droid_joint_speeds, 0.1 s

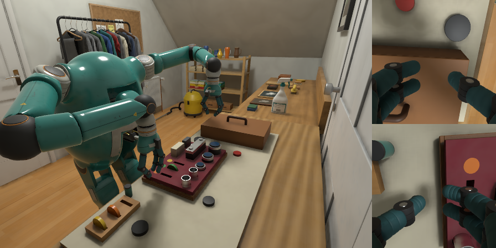R joints 71 58 -62 123 80 -89 -11, 368 -148 93, 0 4 -100, 1 100 4, 18, tips 0 -18 145, 12 17 147, -12 17 147. L joints 81 91 -71 121 -82 81 -131, 382 328 166, 0 0 -100, -100 -1 0, 30, tips 0 24 145, 12 -23 147, -12 -23 147. Torso joints 475. Base. Camera 775 -607 508, -47 80 -37, 87 50 -2

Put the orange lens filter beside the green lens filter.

[-0.35, 0.82, 0.17, 0.26, 0.10, 0.23, -0.53, 0.84, 0.000, 0.000, 0.000, 0.000, 0.000, 0.000, 0.000, 0.000, 0.000, 0.00, 0.00, 0.00, 0.00, 0.00, 0.00, 0.01, 0.76, 0.000, 0.000, 0.000, 0.000, 0.000, 0.000, 0.000, 0.000, 0.000, 0.000, 0.000, 0.000, 0.00]
